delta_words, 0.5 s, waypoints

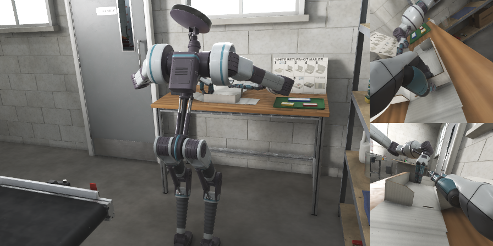R 399 687 2537, -59 81 -5, -70 -48 53, 35, tips 72 128 92, 38 178 119, 6 190 126. L 139 662 2557, 4 100 -2, -94 4 33, 0, tips 21 -48 152, 29 -64 154, 7 -68 155. Base. Camera 1519, -2 33 95, 100 5 0

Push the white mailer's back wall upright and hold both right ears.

R left 27 down 13 near 53 tipaway 0 close 1t500500500m500500499 L right 1 down 4 near 1 tipaway 0t509474490i499516493m500514492 B500500500
